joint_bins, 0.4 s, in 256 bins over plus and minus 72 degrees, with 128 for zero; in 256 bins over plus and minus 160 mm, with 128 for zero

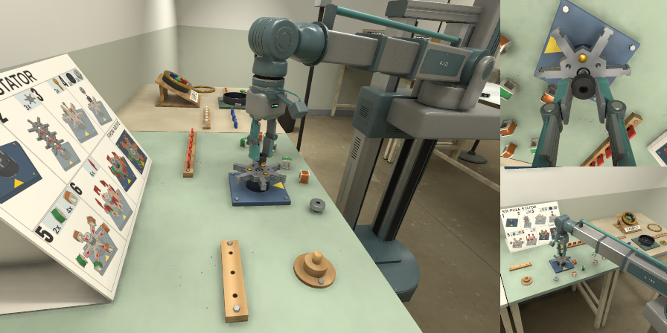R joints 67 94 136 145 0 -94 84, 344 -679 952, 0 0 -100, 50 -87 0, 26. Torso joints 636. Camera 885 -799 1204, -87 16 -47, 14 99 7

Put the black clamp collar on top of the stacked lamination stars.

128 127 128 128 128 129 128 0 128
